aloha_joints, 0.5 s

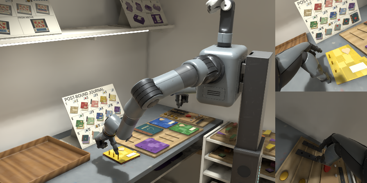R joints 6 46 -10 75 10 -91 112, 442 -623 76, 1 -4 -100, -34 -94 4, 7, tips 17 30 124, 25 63 124, 6 44 75, -13 40 66. L joints 45 74 -92 103 14 -11 90, 522 225 72, -8 -28 -96, -97 23 2, 64, tips 17 8 123, 29 -101 125, 6 -44 75, -13 -40 67. Torso joints 777. Base. Camera -268 1542 806, 42 -87 -27, -90 -44 3
[0.787, 1.293, -1.604, 1.792, 0.249, -0.196, 1.567, 0.67, 0.017, 0.008, 0.123, 0.029, -0.101, 0.125, 0.006, -0.044, 0.075, -0.013, -0.040, 0.067, 0.102, 0.796, -0.169, 1.307, 0.170, -1.584, 1.949, 0.07, 0.017, 0.030, 0.124, 0.025, 0.063, 0.124, 0.006, 0.044, 0.075, -0.013, 0.040, 0.066, 0.777, 0.000, 0.000, 0.000]

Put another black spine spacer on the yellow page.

[0.787, 1.292, -1.605, 1.791, 0.249, -0.196, 1.567, 0.67, 0.017, 0.009, 0.124, 0.028, -0.101, 0.126, 0.006, -0.044, 0.075, -0.013, -0.040, 0.067, 0.125, 0.765, -0.198, 1.227, 0.152, -1.533, 1.972, 0.07, 0.017, 0.030, 0.124, 0.025, 0.063, 0.125, 0.006, 0.044, 0.075, -0.013, 0.040, 0.066, 0.777, 0.000, 0.000, 0.000]
